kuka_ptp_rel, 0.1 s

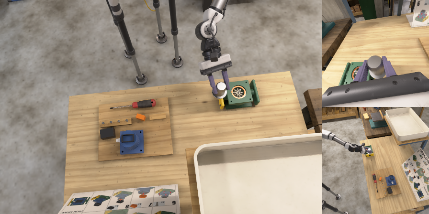R joints -69 102 109 126 155 43 -87, 800 43 129, 82 -11 -56, -14 -99 0, 39. Torso joints 667. Base. Camera 1072 -254 995, -34 6 -94, 43 90 -9

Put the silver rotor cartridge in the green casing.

PTP_REL {A1 -2.45, A2 -0.49, A3 -0.49, A4 -0.32, A5 -1.11, A6 -1.89, A7 2.71}
GRIP(29.0)
SET_torso({t1 -1.3})
